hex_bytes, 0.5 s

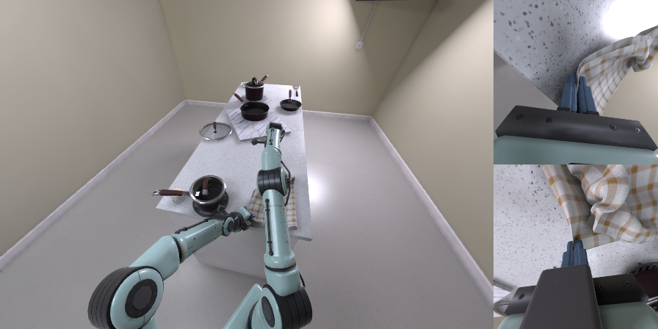R 112 624 639, -6 100 1, -20 0 -98, 2. L 19 702 383, 46 71 53, 57 -70 43, 7. Camera 1623, 0 69 72, 100 0 0

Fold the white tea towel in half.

79D790A26800800800FFF800800800800800800F0F
